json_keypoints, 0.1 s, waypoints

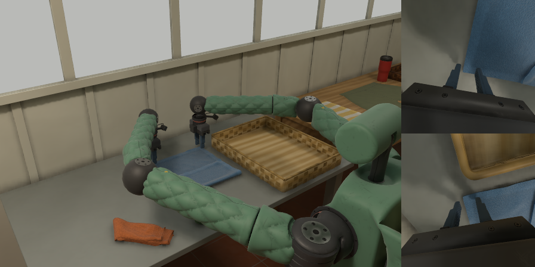R 972 -47 30, 0 0 -100, -100 5 0, 34. L 986 217 31, 0 0 -100, -100 4 0, 34. Base. Camera -366 925 932, 72 -53 -46, -60 -80 -2
{"right": {"points": [972.5, -46.8, 149.6, 999.5, -48.1, 29.5, 945.1, -45.2, 29.6]}, "left": {"points": [986.1, 216.9, 151.0, 959.4, 217.7, 30.9, 1013.1, 215.3, 31.0]}, "base": [0.0, 0.0, 0.000]}

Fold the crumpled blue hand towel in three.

{"right": {"points": [972.8, -46.4, 132.7, 999.9, -47.7, 12.7, 945.5, -44.8, 12.7]}, "left": {"points": [985.7, 217.1, 133.5, 959.0, 217.8, 13.4, 1012.7, 215.5, 13.5]}, "base": [0.1, -0.3, 0.000]}
